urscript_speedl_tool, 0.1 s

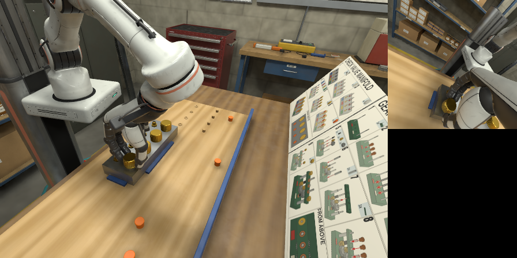R -146 375 386, 1 100 0, -81 1 58, 40, tips 22 36 177, 34 97 178, 9 98 178, -14 57 87, -30 56 78. Base. Camera 454, 3 58 82, 100 -6 0

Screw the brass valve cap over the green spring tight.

speedl(in_tool([-0.003, 0.001, -0.002, -0.02, -0.03, -2.05]), a=5)
rq_move(179)
set_thumb([0.000, 0.000, 0.000])
set_index([0.000, 0.000, 0.000])
set_middle([0.000, 0.000, 0.000])
set_ring([0.001, -0.002, 0.011])
set_little([0.000, 0.000, 0.000])
set_base([0.000, 0.000, 0.00])
